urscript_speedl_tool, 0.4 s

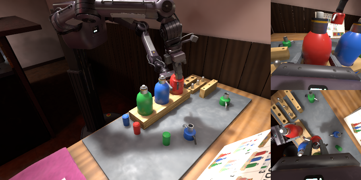R 171 337 643, 22 97 4, 16 0 -99, 24. L 204 482 777, 36 21 -91, -93 0 -37, 78. Base. Camera 585, -4 53 85, 100 8 0

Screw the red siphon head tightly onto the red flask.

speedl(in_tool([0.056, -0.090, -0.078, 0.15, 0.00, -0.65]), a=5) # right
rq_move(228) # right
speedl(in_tool([0.000, 0.000, 0.000, 0.00, 0.00, 0.00]), a=5) # left
rq_move(112) # left
set_base([0.000, 0.000, 0.000])
